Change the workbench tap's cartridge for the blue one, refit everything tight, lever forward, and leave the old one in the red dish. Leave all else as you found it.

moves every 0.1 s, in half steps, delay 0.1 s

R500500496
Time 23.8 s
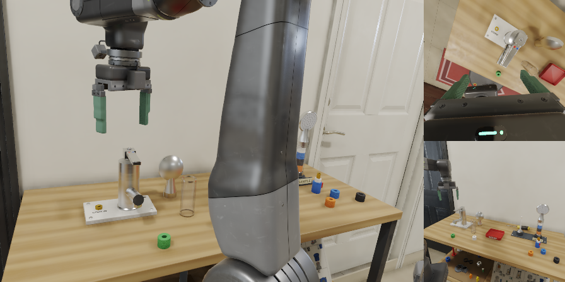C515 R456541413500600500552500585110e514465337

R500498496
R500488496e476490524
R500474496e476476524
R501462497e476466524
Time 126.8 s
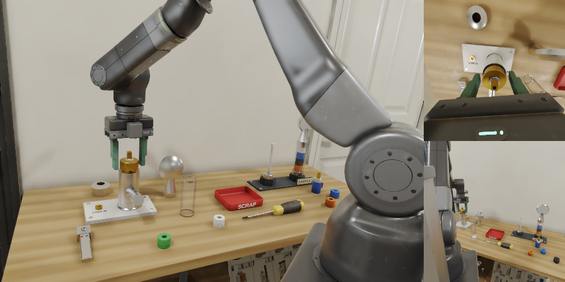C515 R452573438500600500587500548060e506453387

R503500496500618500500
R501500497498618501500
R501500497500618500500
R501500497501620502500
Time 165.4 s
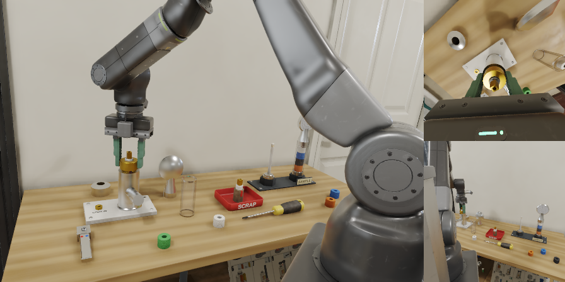C515 R452573438500600500599500483046e506453387

R502504495500622500500
R502504495500620500500
R502506495500612500514
R500506496500570500500
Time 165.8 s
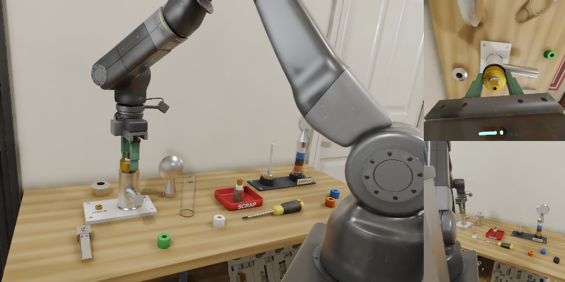C515 R453573438500600500549500413046e506453387

R500506496500526500500
hold
hold
hold
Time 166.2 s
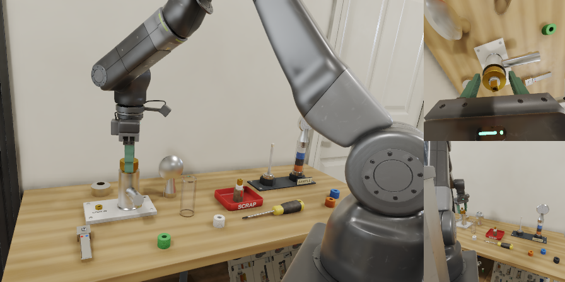C515 R453573438500600500520500402060e506453387

R503498496502492499500
R501498497502452499500
R501500497500408500500
R501502497500386500500
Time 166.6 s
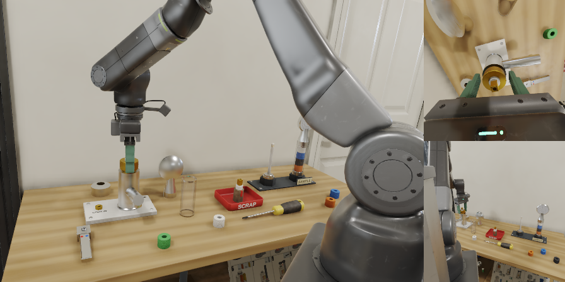C515 R453573438501600500534500406060e506453387

R499502498500382500500
R499500498500380500500
R499500498500380500500
R500500496500380500500
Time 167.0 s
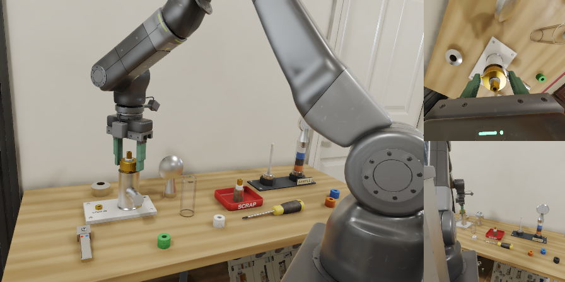C515 R452573438500600500594500465060e506453387

R500502496500380500500
R500502496500380500500
R500500496500380500500
R500500496502380499500
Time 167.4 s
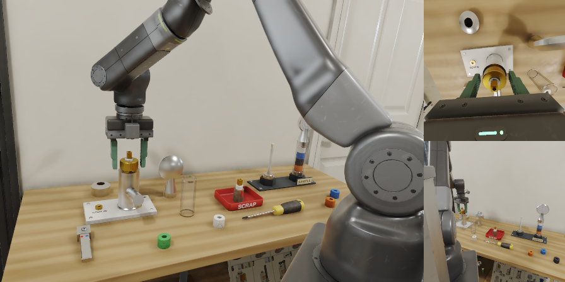C515 R452573438500600500586500551060e506453387

R500500496502380499500
R500502496500380500500
R500502496500380500500
R502500495500380500500
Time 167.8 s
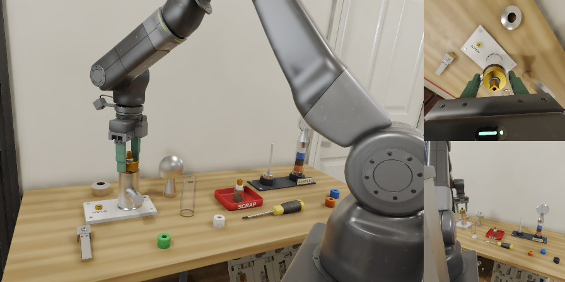C515 R452573438500600500514500599060e506453387

R502500495502380499500
R502500495502380499500
R502502495500380500500
R503502496500380500500
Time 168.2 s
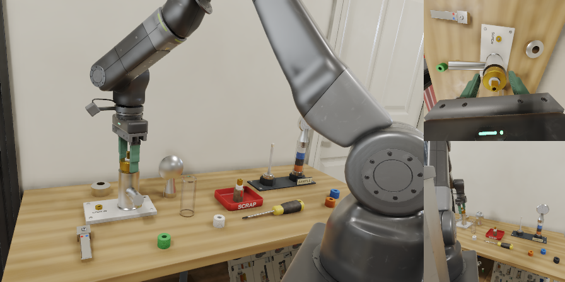C515 R452573438500600500432500573060e506453387

R503500496500380500500
R503500496500380500500
R503500496502390499460
R503502496502432499460
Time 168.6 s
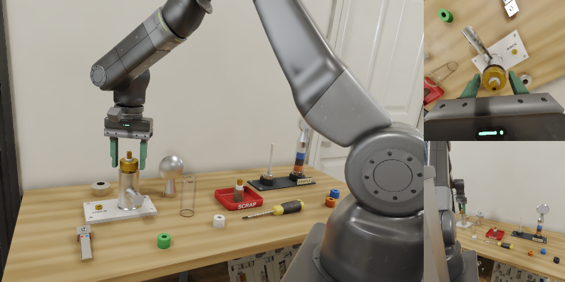C515 R452573437500600500400500493060e506453387

R501500497500474500460
R501500497500496500460
R501500497500500500490
R501500497500500500490
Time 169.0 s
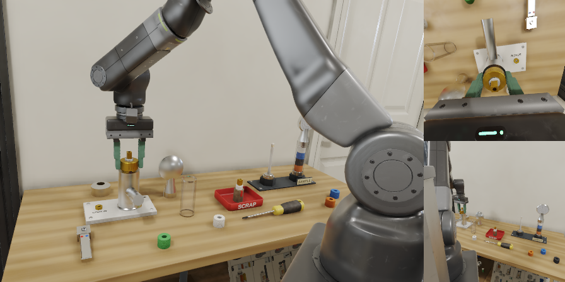C515 R453573437500600500407501462046e506453387

R501500497501500502490
hold
hold
R501500497500502500500
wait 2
R499500498500548500500
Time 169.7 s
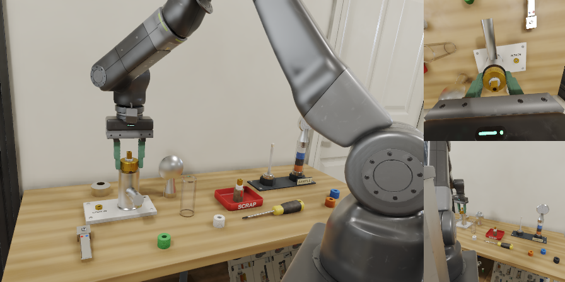C515 R453573437500600500407500463046e506453387

R498500496501596502500
R498500496501618502500
R499500498500620500500
R499500498500620500500
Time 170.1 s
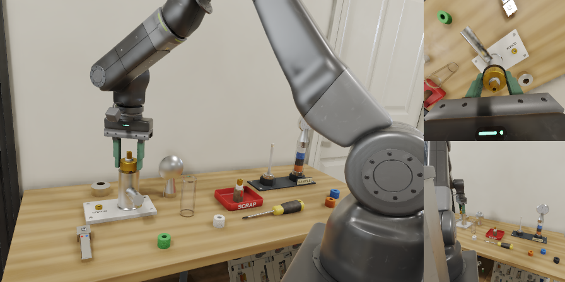C515 R452573437500600500402500518046e506453387

R499500498501620502500
R502500499501620502500
R502500499500622500500
R502500499502622499500
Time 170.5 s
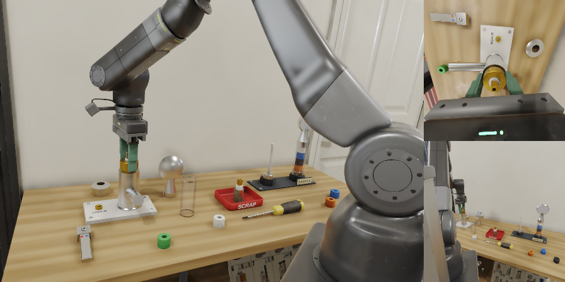C515 R452573438500600500452500588046e506453387

R504500498502620499500
R504500498500620500500
R504500498500620500500
R503500496502620499500
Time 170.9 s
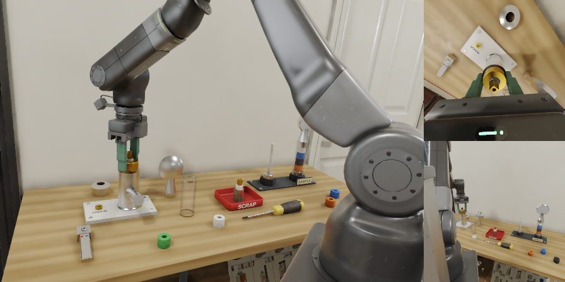C515 R452573438500600500539500592046e506453387

R504500495502620499500
R504500495500620500500
R504500495500620500500
R503500494500622500500
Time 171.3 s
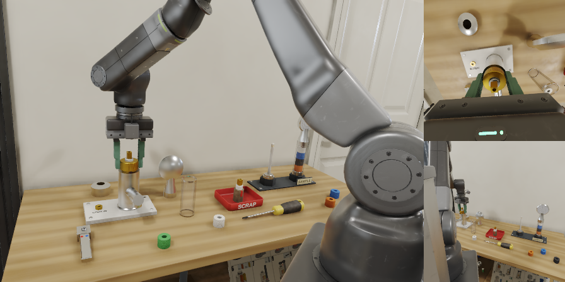C515 R452573439500600500596500527046e506453387

R503500494500622500500
R503500494500620500500
R502500495500620500500
R501500493500620500500
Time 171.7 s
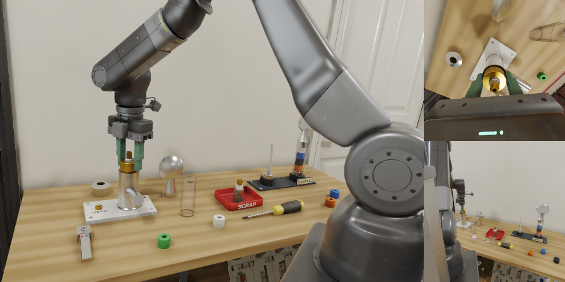C515 R453573438500600500581500442046e506453387

R501500493500610500514
R501500493500568500500
R500500496500526500500
hold
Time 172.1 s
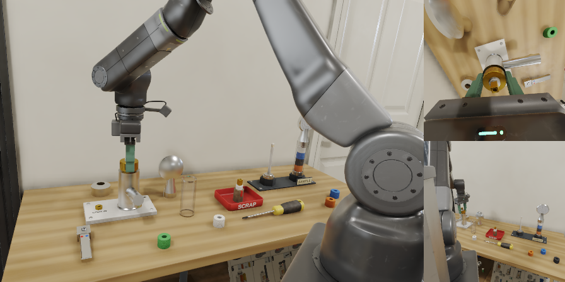C515 R453573438500600500521500402046e506453387

hold
hold
hold
hold
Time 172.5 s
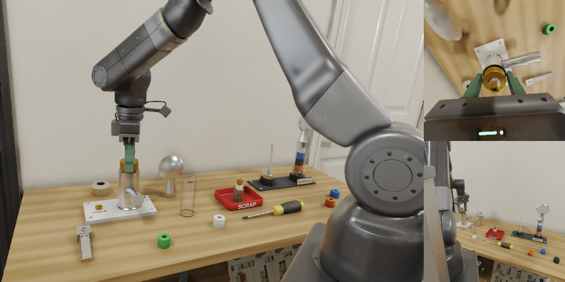C515 R453573438500600500519500402060e506453387

R503502496500492500500
R501502497500450500500
R501500497500408500500
R501500497500386500500
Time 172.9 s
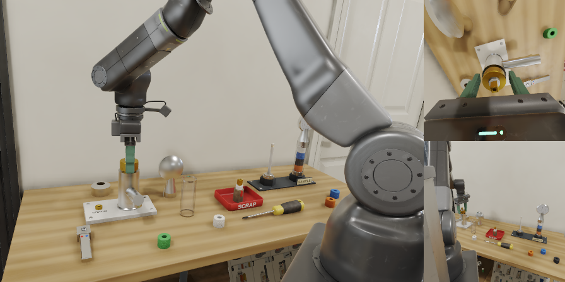C515 R453573438500600500534500406060e506453387

R501500497500380500500
R499502498500380500500
R498502496500380500500
R498500496500380500500
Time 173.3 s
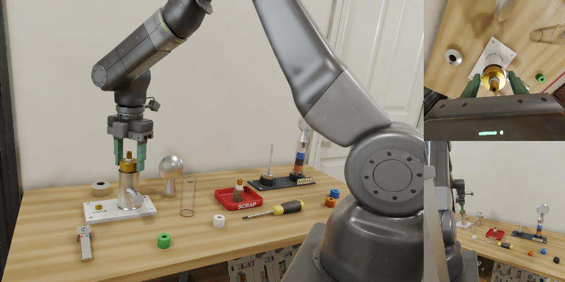C515 R452573438500600500594500465060e506453387

R500500496502380499500
R500502496502380499500
R500502496500380500500
R500500496500380500500
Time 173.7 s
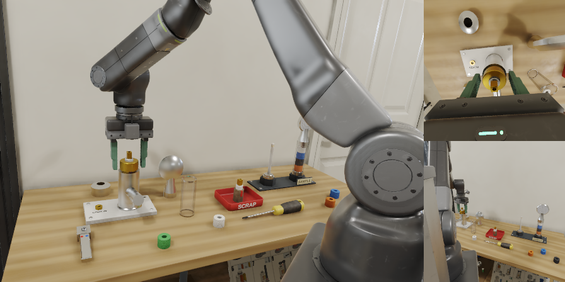C515 R452573438500600501586499551060e506453387

R500500496500380500500
R500500496500380500500
R500502496500380500500
R502500495500380500500
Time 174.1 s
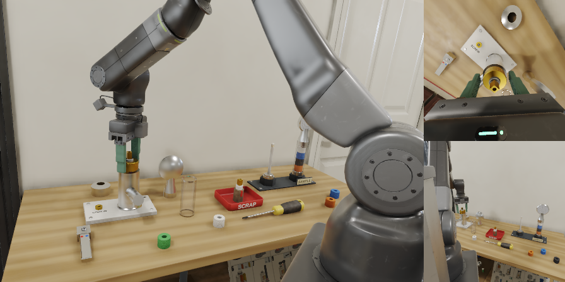C515 R452573438500600500514500599060e506453387

R502500495502380499500
R502500495502380499500
R502502495500380500500
R503502496500380500500
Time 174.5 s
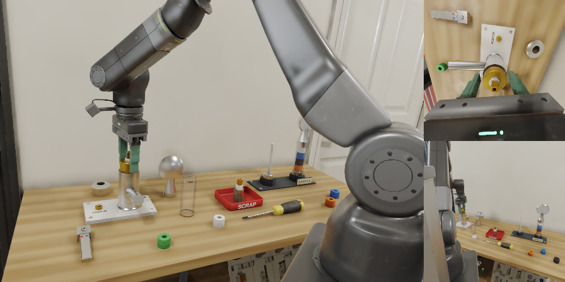C515 R452573438500600500432500573060e506453387

R503500496500380500500
R503500496500380500500
R503500496500390500460
R503500496500430500460
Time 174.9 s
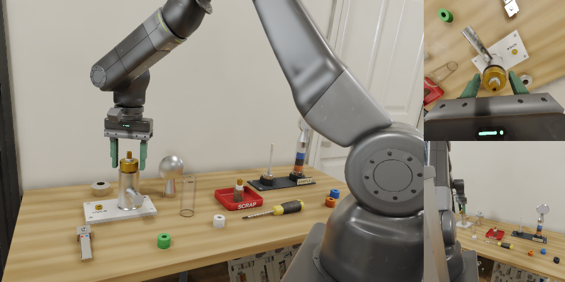C515 R452573437500600500400500493060e506453387

R501500497500474500460
R501502497
R501502497502500499460
R501502497502500499490
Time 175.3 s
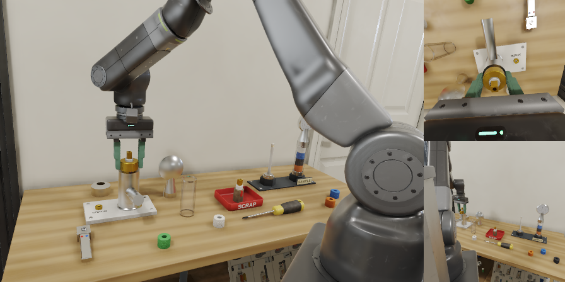C515 R452573437500600500407500462046e506453387

R501502497500502500490
R501502497500502500490
hold
hold
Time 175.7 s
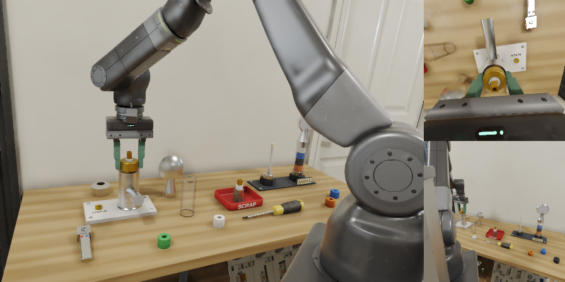C515 R452573437500600500407500463046e506453387

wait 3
R500502496501548502500
R500502496501596502500
R500502496500616500500
R501502497500620500500
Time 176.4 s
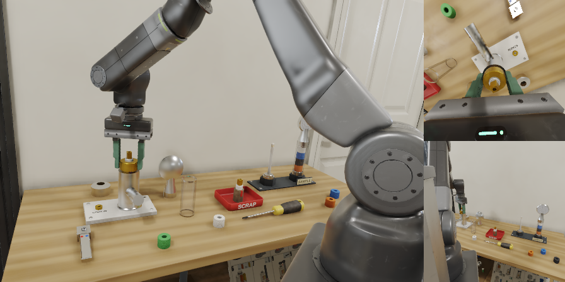C515 R452573437500600500400500507046e506453387

R501502497500620500500
R501502497500620500500
R501502497500622500500
R501502497500622500500
